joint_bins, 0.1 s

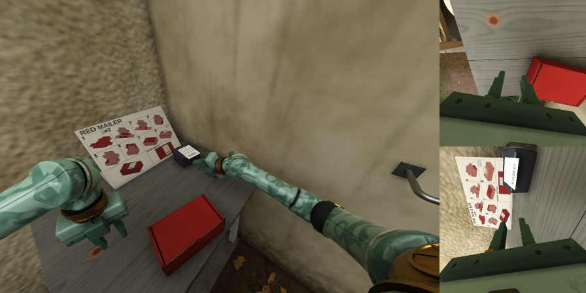R joints 40 35 -35 96 56 -41 87, 647 -166 128, 78 50 -38, -18 -40 -90, 27. L joints 80 33 -71 111 126 -130 134, 444 128 152, -1 0 -100, 23 -97 -1, 34. Torso joints 301. Base. Head -26 34. Camera 161 -39 556, 75 -36 -56, -43 -90 0

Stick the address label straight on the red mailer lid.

128 118 136 112 119 146 126 66 128 128 128 128 128 128 128 78 128 128 128 128 128 128
